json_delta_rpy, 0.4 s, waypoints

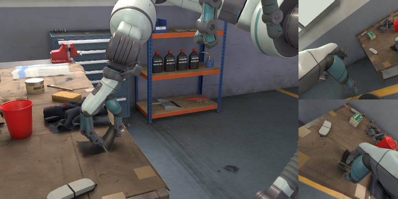R 746 -208 894, -23 3 -97, 97 -9 -23, 35, tips 21 30 153, 30 86 155, 6 86 155. L 652 187 1226, 0 0 -100, -100 0 0, 119, tips 22 14 152, 30 -130 154, 6 -130 154. Camera 985 520 1272, -43 -84 -33, -89 46 0

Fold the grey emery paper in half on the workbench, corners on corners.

{"right": {"position": {"x": 3.2, "y": -0.5, "z": 1.9}, "rotation": {"roll": 0.0, "pitch": 0.1, "yaw": 0.0}, "grip": 0.35, "thumb": {"thumb_x": 0.4, "thumb_y": -3.9, "thumb_z": 0.0}, "index": {"index_x": 0.0, "index_y": 4.2, "index_z": 0.0}, "middle": {"middle_x": 0.0, "middle_y": 3.5, "middle_z": 0.0}}, "left": {"position": {"x": 0.1, "y": 0.0, "z": -0.1}}}
